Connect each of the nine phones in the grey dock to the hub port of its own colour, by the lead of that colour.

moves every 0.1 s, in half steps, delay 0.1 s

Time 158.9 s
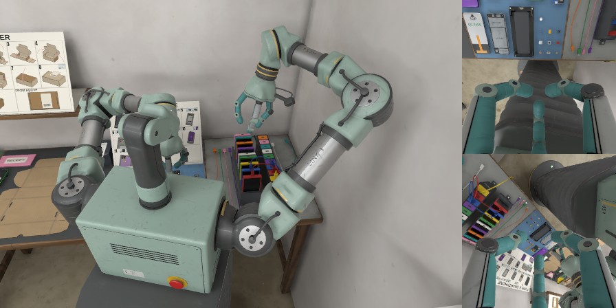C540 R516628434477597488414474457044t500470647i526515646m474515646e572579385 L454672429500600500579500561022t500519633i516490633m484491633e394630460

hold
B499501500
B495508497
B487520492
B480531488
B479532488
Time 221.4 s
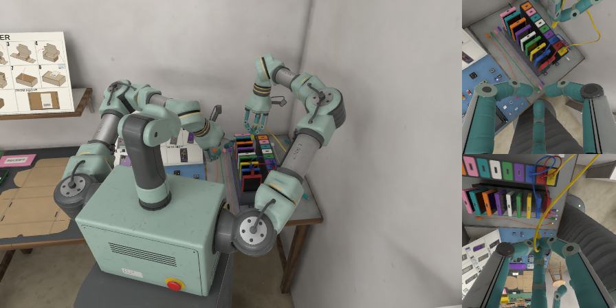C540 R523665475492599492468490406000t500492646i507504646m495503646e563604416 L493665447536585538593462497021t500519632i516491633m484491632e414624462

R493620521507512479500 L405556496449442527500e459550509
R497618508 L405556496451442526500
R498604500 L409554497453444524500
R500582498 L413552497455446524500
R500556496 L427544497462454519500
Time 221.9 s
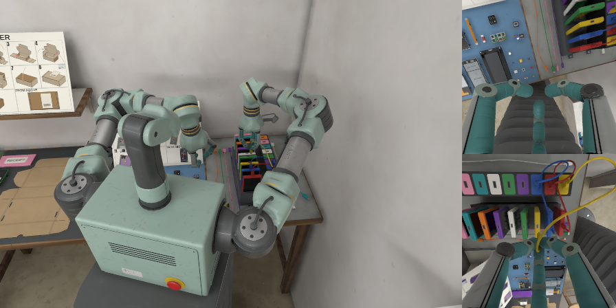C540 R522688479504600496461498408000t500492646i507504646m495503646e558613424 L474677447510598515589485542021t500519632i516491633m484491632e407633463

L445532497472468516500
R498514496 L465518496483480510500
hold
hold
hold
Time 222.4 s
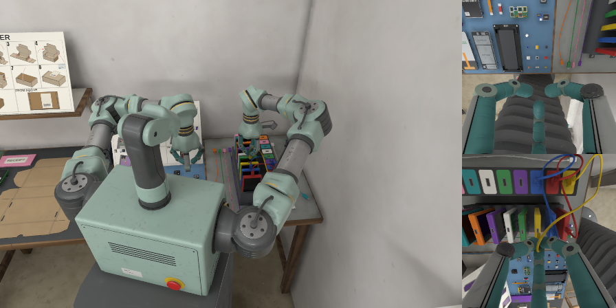C540 R522694479504600496461498408000t500492646i507504646m495503646e559618425 L465682446500600500580500560021t500519632i516491633m484491632e400639463

hold
hold
R500496498
R502496498 L502498498
hold
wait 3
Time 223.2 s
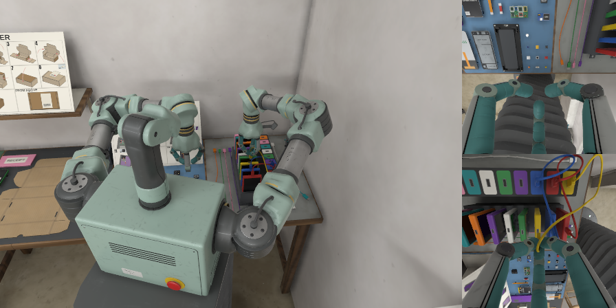C540 R522694479504600496461498408000t500492646i507504646m495503646e559618425 L465682446500600500580500560021t500519632i516491633m484491632e400639463

hold
R500506496506494499500
R499516494510488499500
R497522492512488499500
R495522493508490499500
R495520495
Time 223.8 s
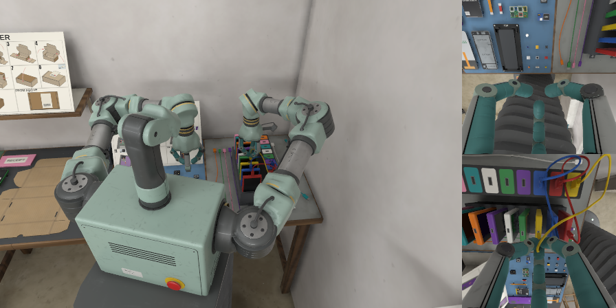C540 R522696479504600501465502406000t500492646i507504646m495503646e561619424 L465682446500600500580500560021t500519632i516491633m484491632e400639463

R496518497
R498516498
R498514498
hold
hold
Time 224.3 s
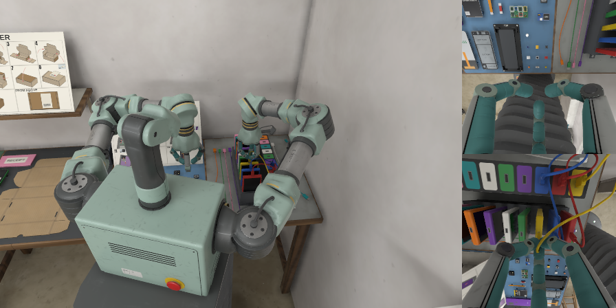C540 R522699479504600502467504406000t500493646i507504646m495503646e561620424 L465682446500600500580500560021t500519632i516491633m484491632e400639463

hold
hold
R506514497
R507518495
R507522495500500498500
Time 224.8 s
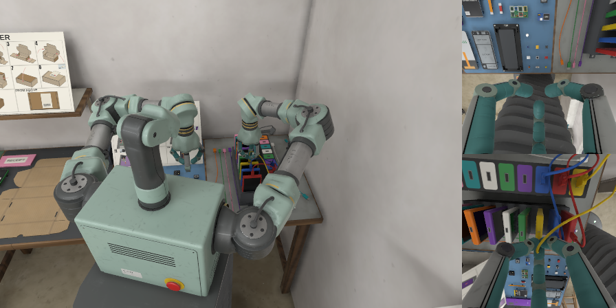C540 R521699479504600503467504406000t500493646i507504646m495503646e561621424 L465682446500600500580500560021t500519632i516491633m484491632e400639463

R507526495 L502498498
hold
hold
R510526497
hold
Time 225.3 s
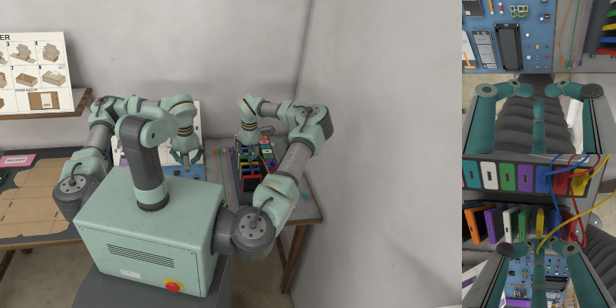C540 R521699479505600504467505406000t500493645i507505646m495504645e561621425 L465682446500600500580500560021t500519632i516491633m484491632e400639463

hold
hold
R509516495
R507508495
R507496495
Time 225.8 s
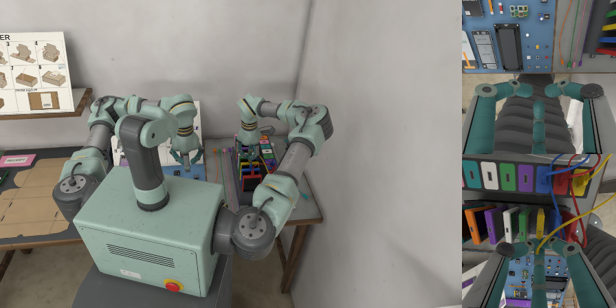C540 R521699479505600503467505406000t500493645i507505646m495504645e561621425 L465682446500600500580500560021t500519632i516491633m484491632e400639463

R506486497
R503478496
R501474496
R500476496i493496496m507496496
R498484496
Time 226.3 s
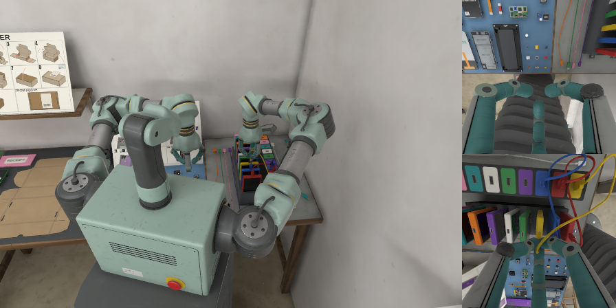C540 R523697479505600502467504406000t500493646i507504646m495503646e561619424 L465682446500600500580500560021t500519632i516491633m484491632e400639463

hold
hold
hold
hold
R502504498501512510500
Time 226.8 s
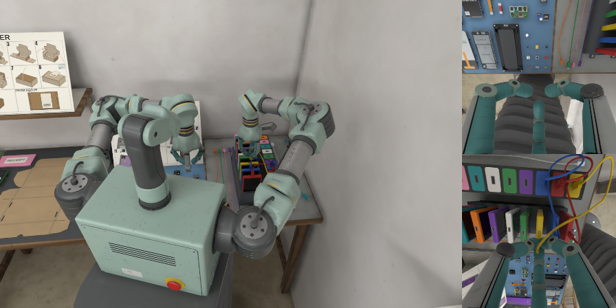C540 R522696479505600502467504406000t500493646i507504646m495503646e561618424 L465682446500600500580500560021t500519632i516491633m484491632e400639463

R503512496502520516500
R501516496502520518500
R498518496
R496516499501506506500
R496518499
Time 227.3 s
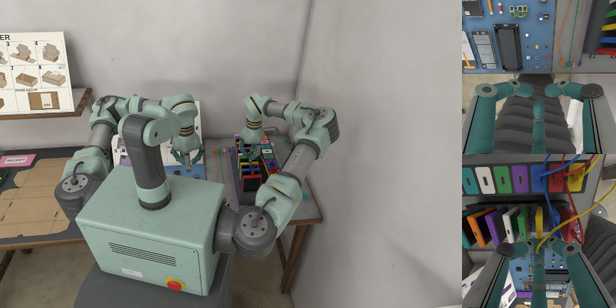C540 R522698479497600503458502409000t500493646i507504646m495503646e565622422 L465682446500600500580500560021t500519632i516491633m484491632e400639463

R498514498
R500514496i494496496
Rm506496497
hold
hold
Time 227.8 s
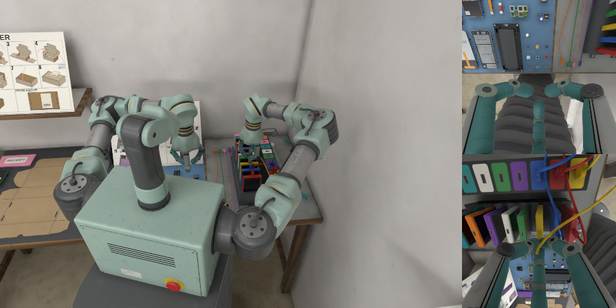C540 R521699479497600504457502410000t500493645i507505646m495503646e565623423 L465682446500600500580500560021t500519632i516491633m484491632e400639463

R504504498
R503496496
R503492496500500504500
R503492496501500506500
R503492496501500508500t500505498i493495496m507496496
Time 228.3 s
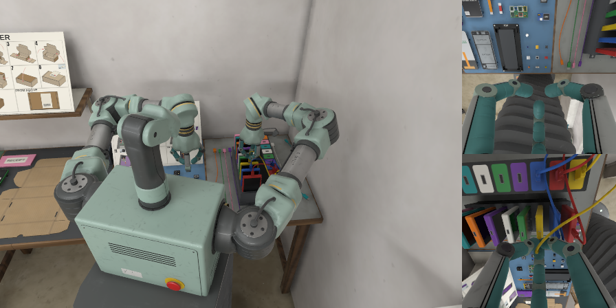C540 R522699479496600503457501410000t500493646i506505646m495503646e565623422 L465682446500600500580500560021t500519632i516491633m484491632e400639463

R501492496501500508500
hold
hold
hold
hold
hold
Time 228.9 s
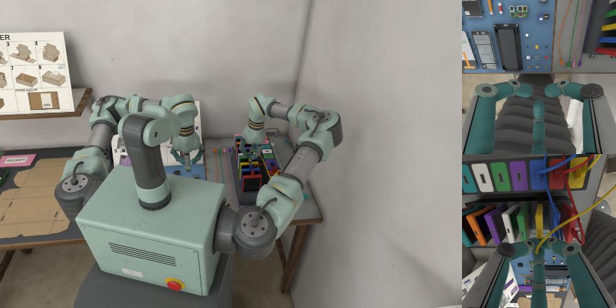C540 R522698479492600504457500410000t500493646i506505646m495503646e568623421 L465682446500600500580500560021t500519632i516491633m484491632e400639463

hold
R498498496
R498500496
R498504496
R498508498
R498512498
R500514498
Rt500506497i492494495m509495495
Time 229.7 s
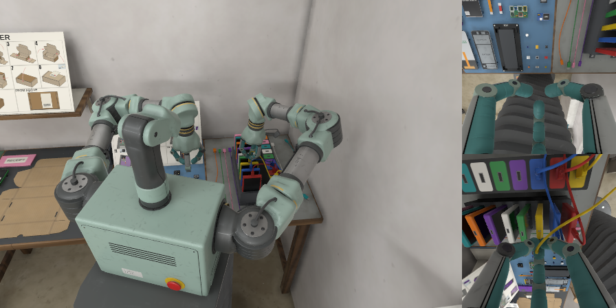C540 R522699479492600504457500410000t500493646i506505646m495503646e567624421 L465682446500600500580500560021t500519632i516491633m484491632e400639463

Rt500507497i491494495m510494494
Rt500507496i490493494
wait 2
R503516496
R505520493
R505522493
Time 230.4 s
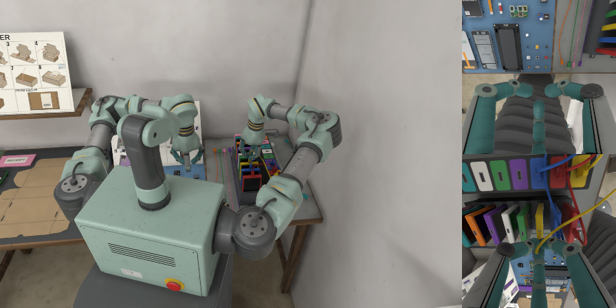C540 R522699479492600504457500410000t500493645i506505646m495503646e567624421 L465682446500600500580500560021t500519632i516491633m484491632e400639463

R505526493
hold
hold
hold
hold
